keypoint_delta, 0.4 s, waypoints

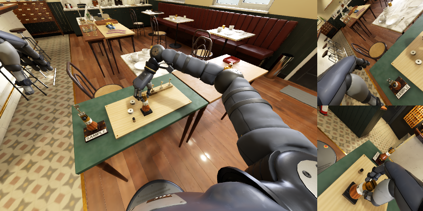R -75 387 408, -2 100 -1, -76 -2 -66, 20, tips 15 28 124, 24 62 125, 6 64 125, -10 42 56, -22 42 51. L -332 163 255, 0 100 0, 30 0 -95, 96, tips 15 12 123, 21 -106 124, 4 -106 125, -13 -107 122, -28 -104 102. Base. Camera 1337, 0 74 67, 100 0 0

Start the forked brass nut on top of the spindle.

R501505499488500491510500510t501514496i499493498m500493497r500500501l500500500 L500500500 B500500500
